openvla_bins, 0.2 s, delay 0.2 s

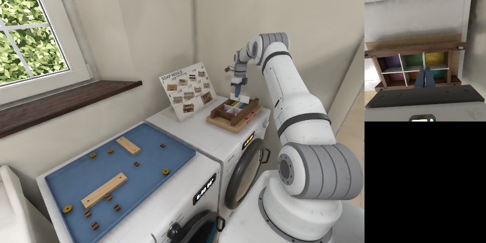R 343 -164 1032, 7 84 53, 68 -43 59, 3. Base. Camera 1424, -7 -84 -54

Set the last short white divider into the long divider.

128 132 131 128 127 127 0 128 128 128
